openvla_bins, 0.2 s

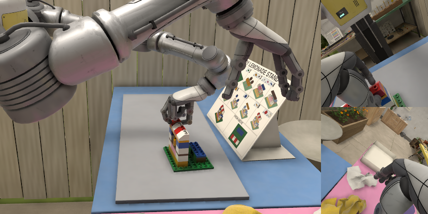R 187 -30 644, -2 94 34, 100 -1 9, 104, tips 9 -10 133, 25 112 135, 7 113 135, -11 113 131. L 50 55 1097, -19 91 37, 97 11 23, 14, tips 16 -30 122, 18 -71 124, 7 -49 68, -11 -46 61. Base. Camera 538, 2 -94 -34

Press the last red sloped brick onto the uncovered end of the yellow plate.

128 128 128 128 128 128 255 128 128 128 128 128 128 128 128 128 128 128 128 128 128 128 128 128 128 0 128 128 128 128 128 128 128 128 128 128 128 128 128 128 128
